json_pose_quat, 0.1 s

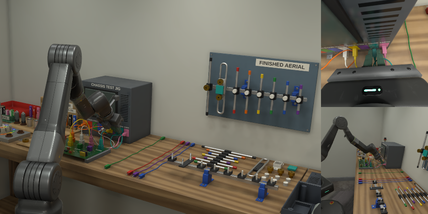R 401 605 63, 46 47 -75, 71 -70 0, 12. Base. Camera 99 -1245 644, 26 94 -24, 97 -25 4
{"arm": {"position": [0.401, 0.605, 0.063], "rotation": [0.137, -0.865, -0.359, -0.322], "gripper": 0.012}, "base": [0.000, 0.000, 0.000]}

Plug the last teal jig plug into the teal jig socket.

{"arm": {"position": [0.407, 0.610, 0.063], "rotation": [0.136, -0.865, -0.358, -0.324], "gripper": 0.000}}
